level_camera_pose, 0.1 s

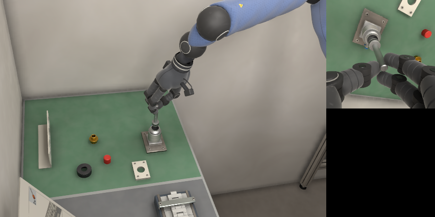R 58 833 951, -30 95 8, -79 -21 -58, 0, tips 0 -11 176, 15 14 179, -15 5 175. Base. Camera 1007, 6 66 74, 100 -9 0
R515708488470595508421479442000t500500500i500500500m500500500 B500500500

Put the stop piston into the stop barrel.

R514710488470595508421480442000t500506497i500492497
